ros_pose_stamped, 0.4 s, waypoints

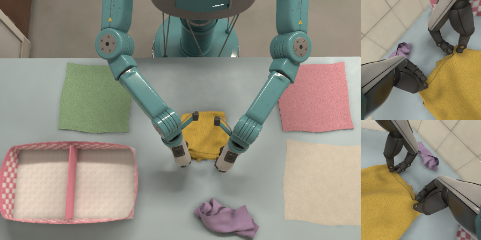R 652 -60 808, -21 7 -97, 95 25 -19, 7, tips 15 35 124, 21 56 126, 4 58 125. L 667 62 802, -21 -6 -97, -94 29 19, 3, tips 15 -38 125, 21 -56 126, 4 -56 125. Base. Camera 837 -69 2042, -23 -1 -97, -1 100 0
right_pose: {position: {x: 0.6523, y: -0.0600, z: 0.8085}, orientation: {x: -0.613, y: -0.782, z: 0.039, w: 0.107}}
right_gripper: {position: 0.0074}
right_thumb: {thumb_x: 0.0152, thumb_y: 0.0346, thumb_z: 0.1244}
right_index: {index_x: 0.0209, index_y: 0.0559, index_z: 0.1257}
right_middle: {middle_x: 0.0041, middle_y: 0.0581, middle_z: 0.1251}
left_pose: {position: {x: 0.6671, y: 0.0625, z: 0.8025}, orientation: {x: 0.596, y: -0.795, z: -0.041, w: 0.105}}
left_gripper: {position: 0.0035}
left_thumb: {thumb_x: 0.0152, thumb_y: -0.0378, thumb_z: 0.1246}
left_index: {index_x: 0.0211, index_y: -0.0563, index_z: 0.1256}
left_middle: {middle_x: 0.0042, middle_y: -0.0564, middle_z: 0.1253}
base: {forward: 0.0000, left: 0.0000, turn_left: 0.000}

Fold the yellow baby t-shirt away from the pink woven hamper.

right_pose: {position: {x: 0.6522, y: -0.0597, z: 0.8074}, orientation: {x: -0.613, y: -0.782, z: 0.038, w: 0.107}}
right_gripper: {position: 0.0000}
right_thumb: {thumb_x: 0.0154, thumb_y: 0.0423, thumb_z: 0.1247}
right_index: {index_x: 0.0210, index_y: 0.0468, index_z: 0.1241}
right_middle: {middle_x: 0.0041, middle_y: 0.0507, middle_z: 0.1253}
left_pose: {position: {x: 0.6671, y: 0.0621, z: 0.8025}, orientation: {x: 0.596, y: -0.795, z: -0.041, w: 0.105}}
left_gripper: {position: 0.0005}
left_thumb: {thumb_x: 0.0152, thumb_y: -0.0467, thumb_z: 0.1248}
left_index: {index_x: 0.0212, index_y: -0.0474, index_z: 0.1249}
left_middle: {middle_x: 0.0042, middle_y: -0.0482, middle_z: 0.1253}
base: {forward: 0.0001, left: -0.0002, turn_left: 0.000}
